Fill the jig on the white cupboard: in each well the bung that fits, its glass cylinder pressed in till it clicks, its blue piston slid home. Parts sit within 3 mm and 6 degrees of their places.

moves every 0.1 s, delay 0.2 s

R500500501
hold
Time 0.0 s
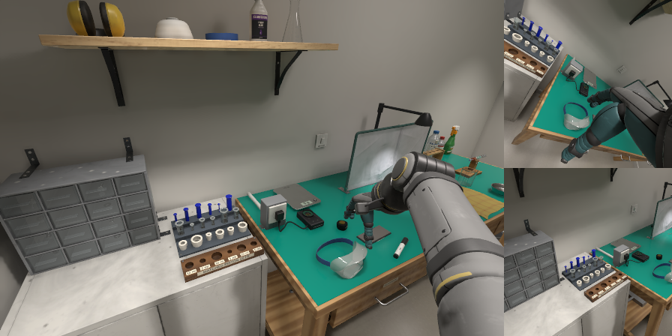C525 R561589357500600500496500600081t513490603i520589604m505590605e538556258 E498525

Ri501500500
Rm501500500
Ri502500500m502500500
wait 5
B503501505
B511504517
B521507533
B532511549
B539515562
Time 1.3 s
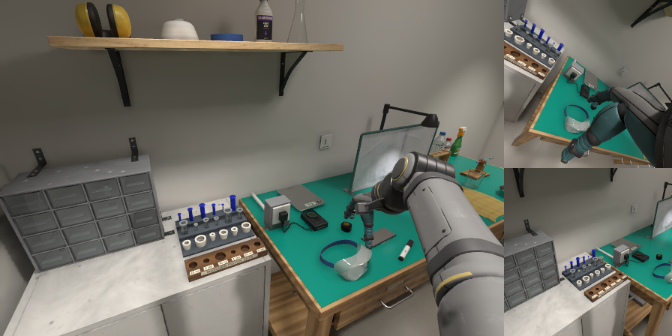C525 R559589358500600500495500600081t513490603i520589604m505590605e538556259 E498525

B545518571
B546519574
B546518573
R501500500 B542516567
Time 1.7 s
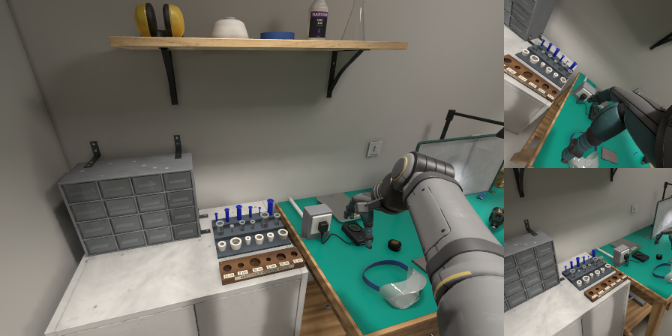C525 R559587355500600500497500600081t513490603i520589604m505590605e537554257 E498525

B536513557
B527510543
B516506527
B509502511
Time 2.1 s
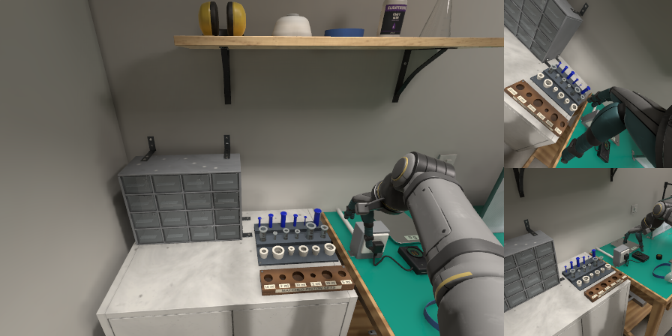C525 R562591359500600500495500600081t513490603i520589604m505590605e542558258 E498525

B514500501
B528500498
B544500499
B552500500
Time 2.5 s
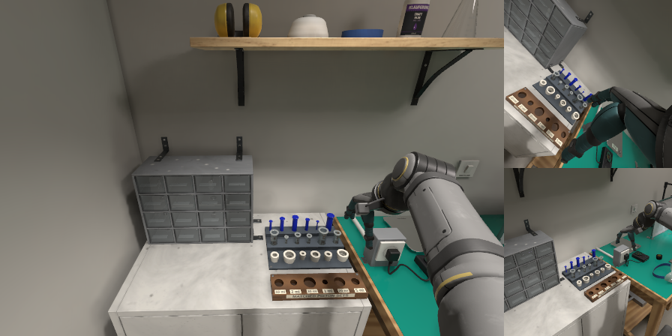C525 R562586356500600501497499600081t513490603i520589604m505590605e539554258 E498525

B552500500
B543500500
B528500500
hold
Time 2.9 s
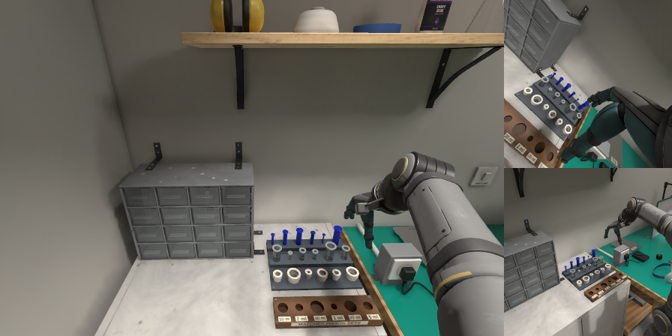C525 R560592359500600500496500600081t513490603i520589604m505590605e538559258 E498525

hold
hold
hold
hold
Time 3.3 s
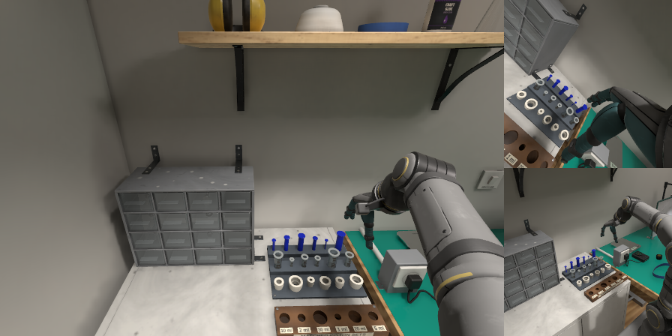C525 R558587354500600500497500600081t513490603i520589604m505590605e535554256 E498525

hold
hold
E494505
E474525
E445553
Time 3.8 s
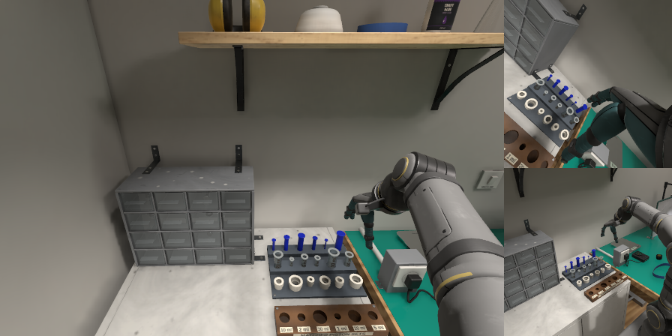C525 R558587355500600500497500600081t513490603i520589604m505590605e535554256 E498525

E421575
E417578
E437559
hold
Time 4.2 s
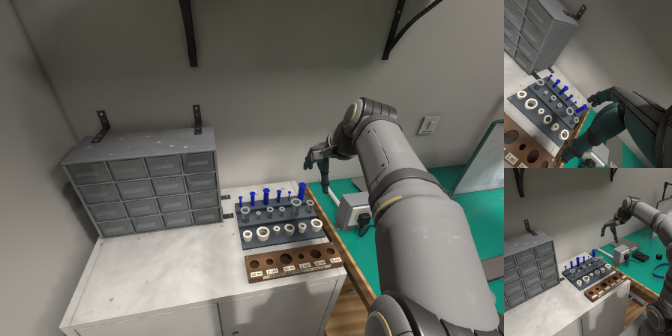C534 R537586368500600500479500598081t513490603i520589604m505590605e533553267 E486537

hold
hold
hold
hold
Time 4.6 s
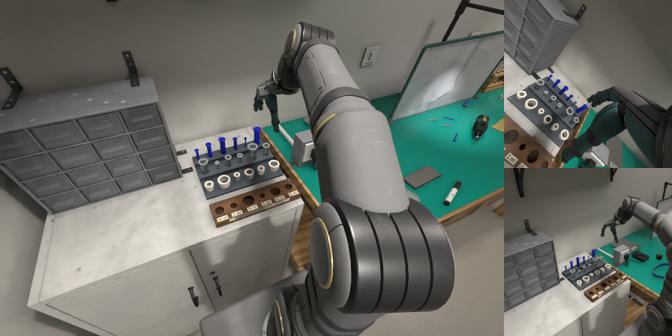C546 R509575371500600500460500591081t513490603i520589604m505590605e525542272 E476546

hold
R498508503t500501500i500496501m500498500
R496518506t500507501i500490501m500493500
R492535511t500512501i500486501m500488500
R489548515t500515501i500488500m500488500
R487558517500501500500t500512500i500489500m500488500
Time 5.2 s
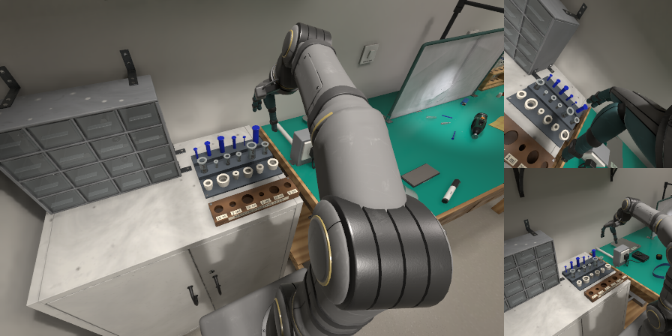C546 R508577372500600500459500591081t513492604i520584605m505587605e525542272 E476546

R486562518t500511500i500495500m500488500
R486564518t500506500i500496500m500495500
R487565519t500505500i500497500m500495500
R487565518t500507499i500496499m500497499
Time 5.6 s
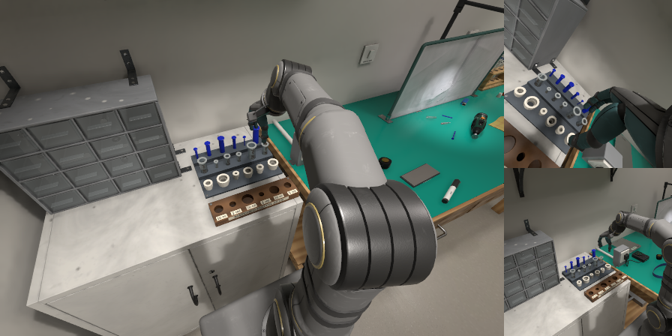C546 R505591376500600500460500591053t513506605i520570606m505573605e524542277 E476546

R487564518t500501500i500498500m500498500
R488561516500501500500t500507499i500496499m500496499
R489555514t500498500i500501500m500500501
R493543510i500501500
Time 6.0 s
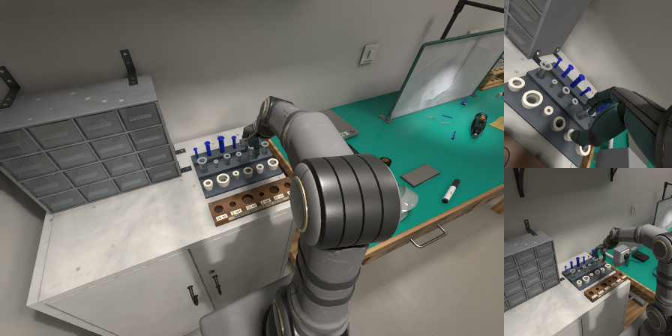C546 R500615383500600500460500592039t513514604i520566605m505567605e522543287 E476546

R496530506m500501500
hold
R499507501
hold
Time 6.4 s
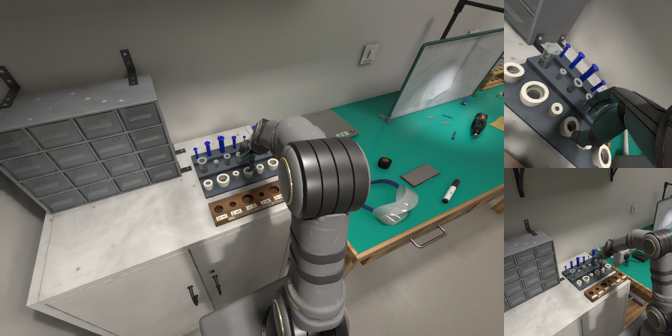C546 R497630386500600499461501592040t513514604i520566605m505566606e520546296 E476546

R500500500
hold
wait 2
R501505499
R502510497
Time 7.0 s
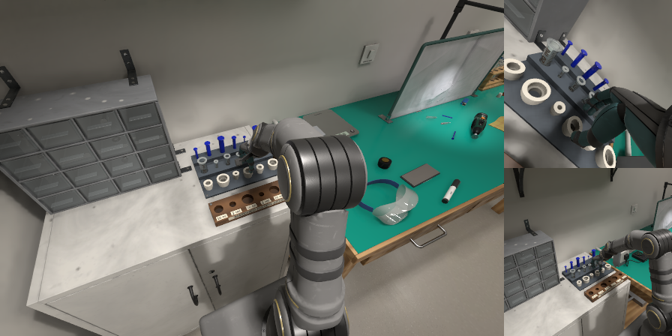C546 R496633387500600500461500592041t513513604i520566605m505566605e520546297 E476546

R502514497
R501514499t500503500i500497500m500498500
R500511500t500505500i500495500m500496500
R500508500m500496500
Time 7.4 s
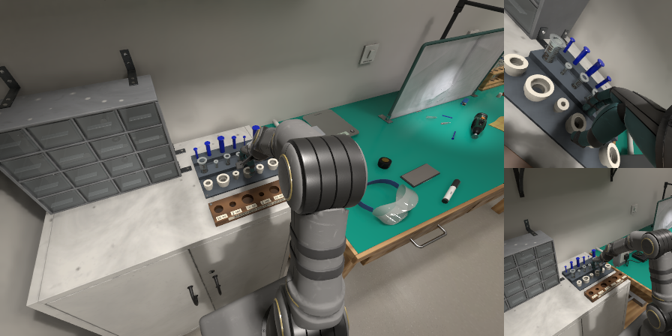C546 R497636386500600500461500592041t513513604i520566605m505566605e521547298 E476546

Rt500504500i500495500m500496500
Rt500504500i500496500m500496500
R500500501i500496500m500496500
R500499501t500499500i500501500m500496500
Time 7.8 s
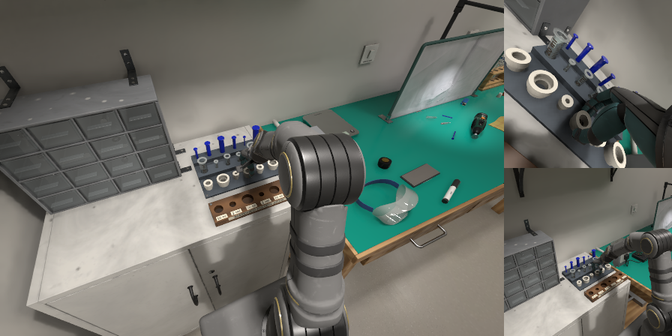C546 R497639386500600500461500592030t513517604i520560605m505561605e521547299 E476546

R500492501t500501500i500499500m501500500
R500484500t500506499i500497499m500499499
R497471495t501507499
R493464487i500498500
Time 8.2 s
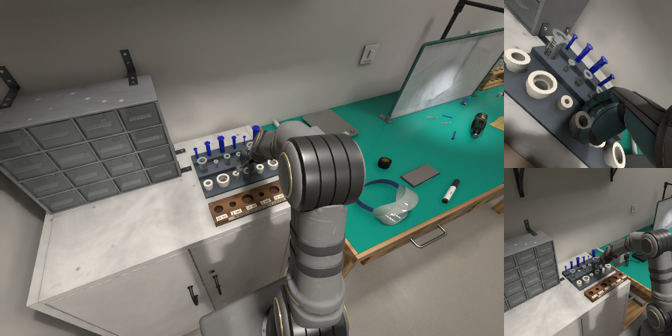C546 R497638386500600500461500592029t513517604i520559605m506559605e521547299 E476546

R485465473t501505499m500498500
R478472460500499500500i499497500
R472482450
R470491446m500497499
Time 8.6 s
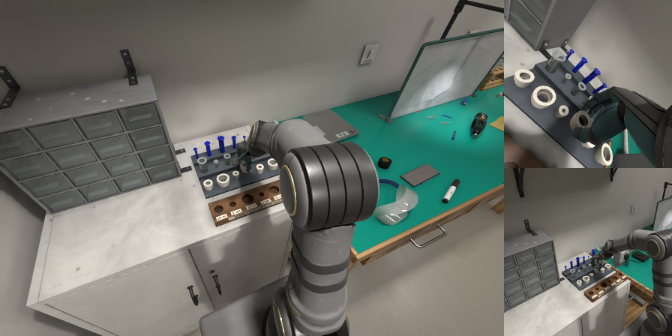C546 R494627381500600500461500592027t513519604i520559605m505559605e520545291 E476546

R469500445t500505499i500496499
R469506446t500506499m500497499
R472512450
R476515457
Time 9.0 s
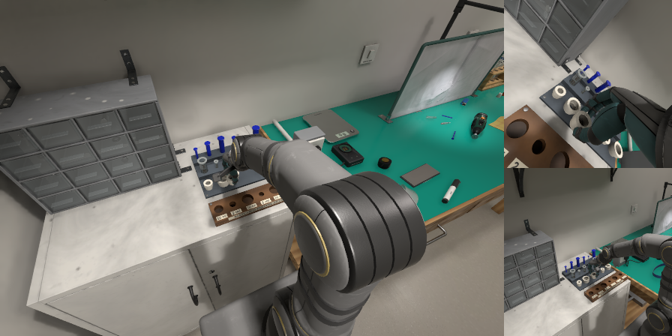C546 R484624363500600501460500592026t513519604i520558605m505559605e523542277 E476546

R483516470
R489515482499499500500
R495510492
hold
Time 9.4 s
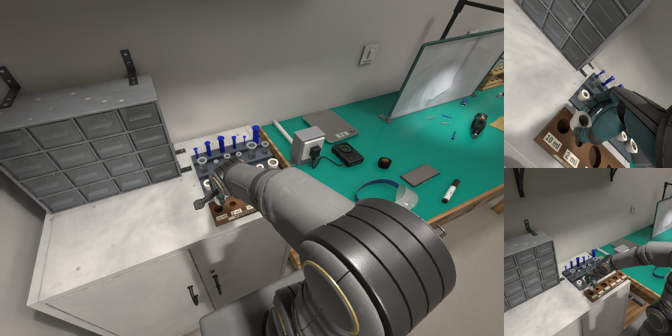C546 R476629349500600500460500592026t513519604i520558605m505558605e524542268 E476546

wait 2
R500500501
hold
R500502502499500503500
R500505502498500506500
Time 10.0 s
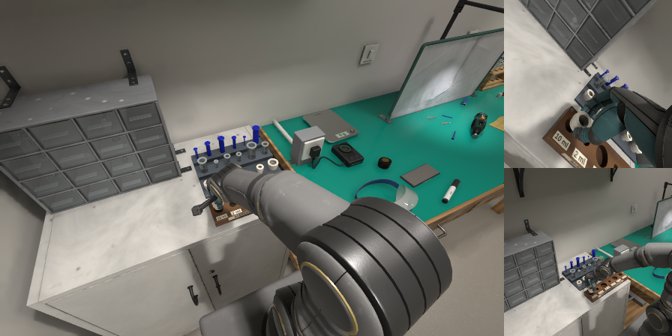C546 R476631348500600500459500591026t513519604i520558605m505558605e523542269 E476546

R501508502498500507500
R501509502
R501509502
R500508501500500501500
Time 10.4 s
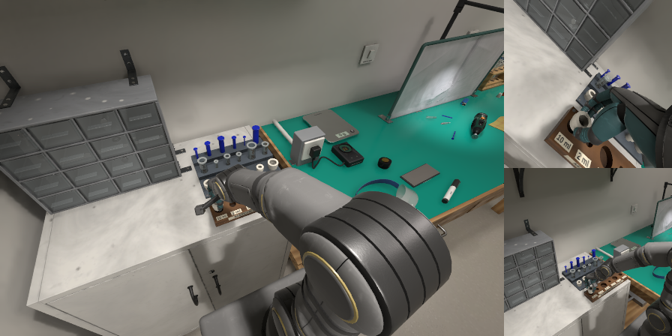C546 R475632348495600498459500591026t513519604i520558605m505558605e524542270 E476546

R500507501
hold
hold
hold
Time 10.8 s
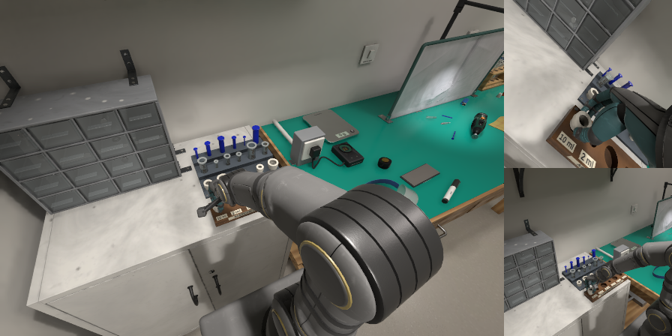C546 R475635348493600498459499591026t513519604i520558605m505558605e523542272 E476546

Rt501505500i500498500m500498500
R501502500t500502500i500499500m500499500
Rt500499500i500501500m500501500
R500500500t500499500i500502500m500502500
R500494501t500498500i500502500m500502500
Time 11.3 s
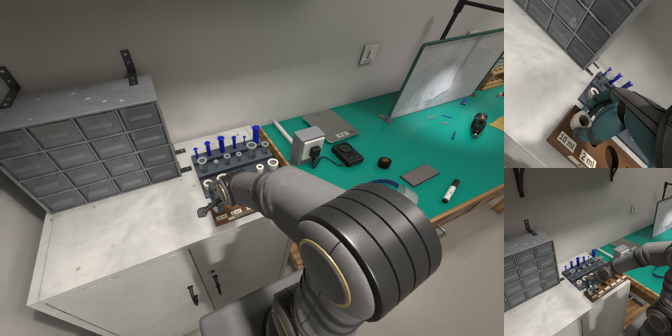C546 R475635349493600498459499591026t513519604i520558605m506558605e523542272 E476546

R500488501t500497500i500502500m500503500
R500486501t500494500i500506500m500506500
R500488500t500504500i500497500m500498500
R500491500501500496500t500510500i500495500m500490500
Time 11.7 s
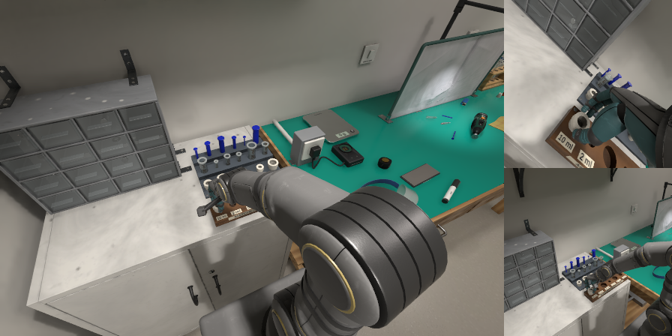C546 R475633348493600498459499591032t512516604i520561605m506561605e524542271 E476546

R500493500502500493500t500512500i500489500m500489500
R500494500502500493500t501505499i499497499m500499499
Rt500501500i500498500m500499500
R500497501
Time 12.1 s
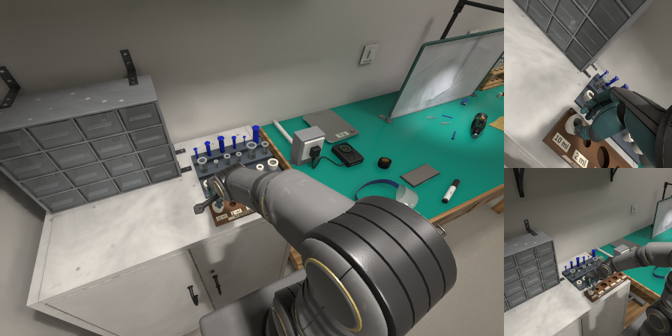C546 R475630348498600499459500591017t513524605i520555606m506554605e524542269 E476546

Rt500504499i500497500m500497500
Rt500501500i500498500m500499500
R500501501t500502500
R500502501t500505499i499498499m500498499
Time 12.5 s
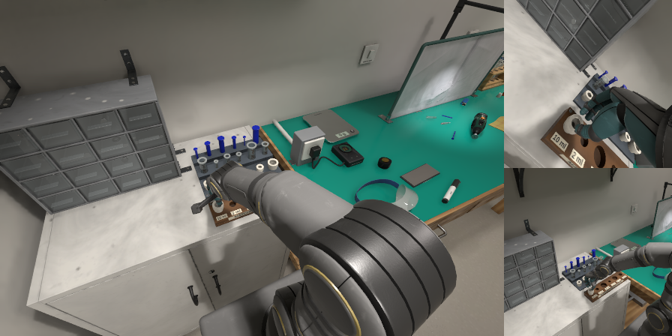C546 R475629348500600500459500591016t513525604i520554605m506554605e523542268 E476546

R500503501t500499500i500499500m499500500
R500504500t500502500i500498500m500498500
R501505500t500499501i500500501m500499501
R501508500t500502500i500499500m500499500
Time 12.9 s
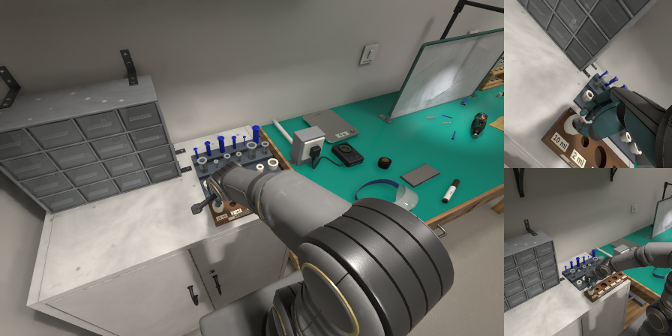C546 R475630348500600500459500591012t513528604i520552605m505553605e523542268 E476546

R501510501t500499500i500501500
R500511501
R500512501
R501513500i500501500
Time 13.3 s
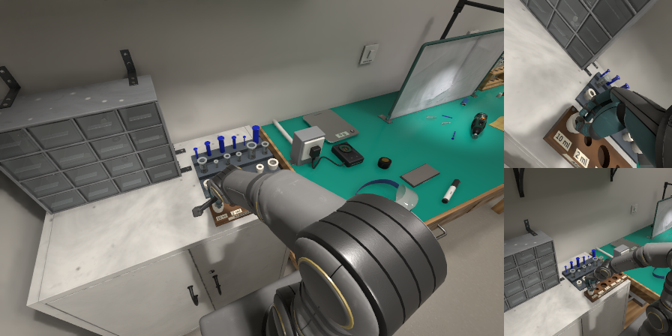C546 R475632348500600500459500591011t513528604i520551605m505551605e523542269 E476546

R501515500m500501501
R502513500
R501509500t500504499i500499500m500499500
R501505500t501508498i500497499m500497499
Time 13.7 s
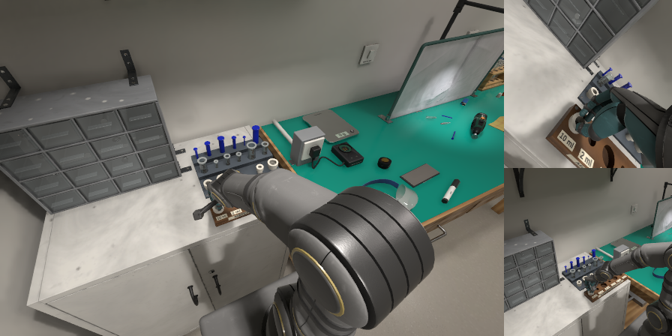C546 R475635348500600501459499591011t513527604i520551605m505551605e521542272 E476546

R501500501t501510498i500496499m500496499
R501494501t501507498i500498499m500499499
R501488502t501500500i500502500m500503500
R501487501t500492502i500505502m500505502
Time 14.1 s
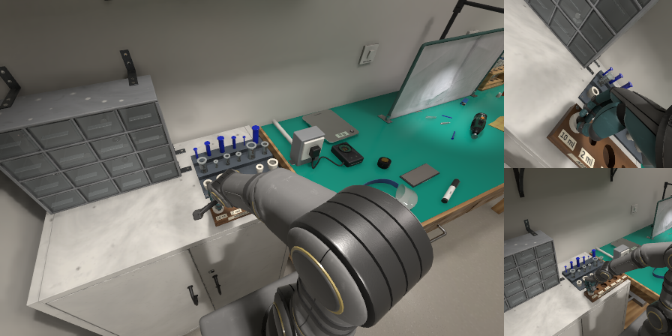C546 R475635348500600500459500591005t513531603i520549604m505548604e521542272 E476546

Ri500504501
Rm500502501
R500500501
hold
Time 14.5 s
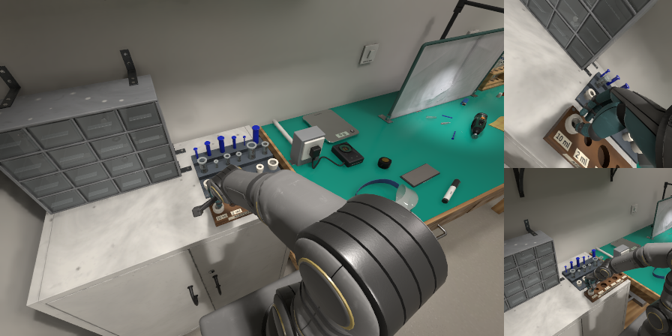C546 R475632348500600500459500591014t513526604i520553605m505553605e523542269 E476546

hold
R506499509t500494500i500506500m500505500
R513497518t500491500i500510500m500509500
R525495533t500492500
R534494544m500505500
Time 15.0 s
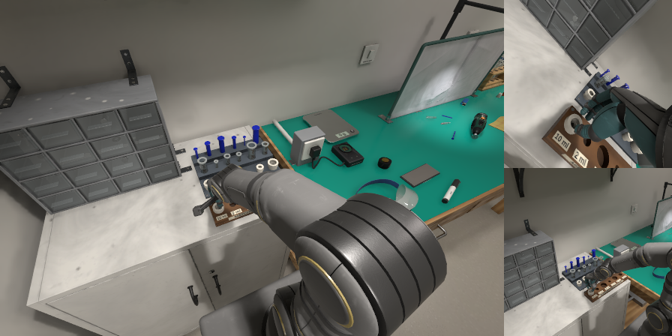C546 R476632349500600500459500591021t513523605i520556605m505556605e523542270 E476546

R541493553
R544494557
R545495559
R545497558
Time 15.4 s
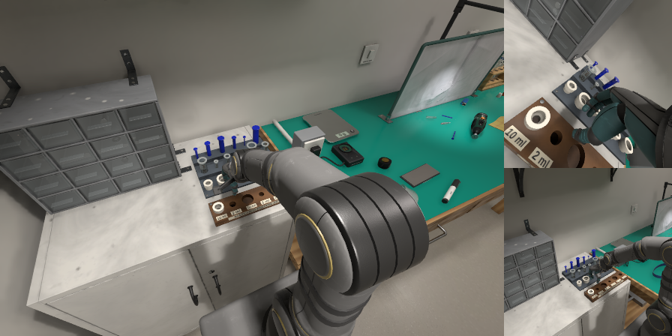C546 R487630363500600499459500591033t513517605i520563605m505562605e523542276 E476546

R543501555
R539506550
R529511537501501500500
R518513524
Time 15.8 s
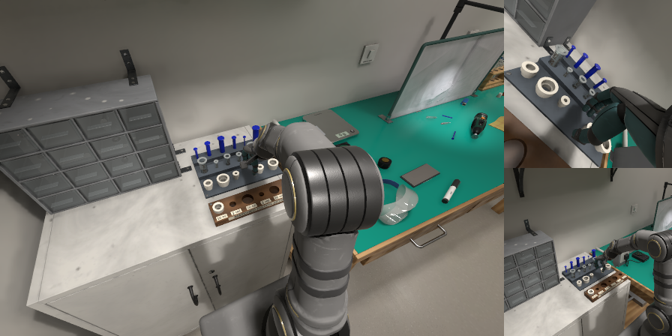C546 R501629382500600499459501591034t513516605i520563605m505563605e521544289 E476546

R508509511
R503505504
hold
hold
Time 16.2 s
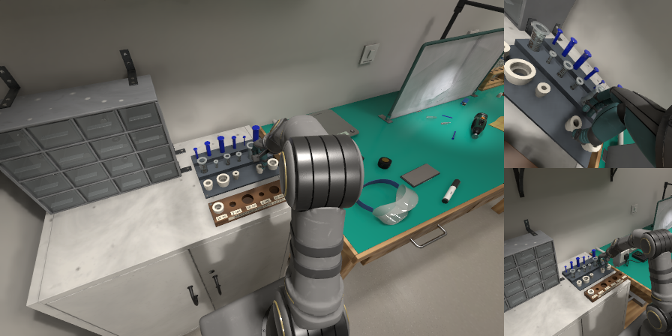C546 R507633390500600500460500592034t513516605i520563605m505563605e520547298 E476546

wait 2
R499504502
R499510502
R499514502
R500515501t500504500i500498500m500497500
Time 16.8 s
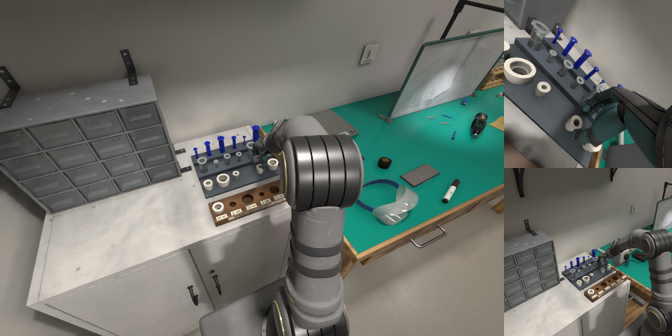C546 R507633390500600500460500592034t513516605i520563605m505563605e521547299 E476546

R500511501t500506500i500496500m500495500
R500507501m500495500
R500504501t500505500i500496501m500495500
Rt500504500i500496501m500495500
